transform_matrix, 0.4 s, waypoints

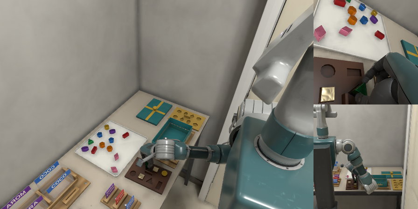R 401 -207 840, 0 0 -100, 85 -53 0, 11, tips 16 28 124, 16 65 126, 7 45 65, -10 42 58, -22 41 53. Base. Camera 170 287 1628, 29 -72 -63, -92 -40 4
matrix: 0.535 0.845 -0.004 0.401 0.845 -0.535 -0.001 -0.207 -0.003 -0.002 -1.000 0.840; gripper: 0.011; thumb: 0.016 0.028 0.124; index: 0.016 0.065 0.126; middle: 0.007 0.045 0.065; ring: -0.010 0.042 0.058; little: -0.022 0.041 0.053
base: 0.000 0.000 0.000

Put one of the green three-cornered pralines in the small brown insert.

matrix: 0.541 0.841 -0.004 0.401 0.841 -0.541 -0.002 -0.207 -0.003 -0.002 -1.000 0.827; gripper: 0.000; thumb: 0.017 0.034 0.122; index: 0.016 0.060 0.124; middle: 0.006 0.045 0.065; little: -0.021 0.041 0.053
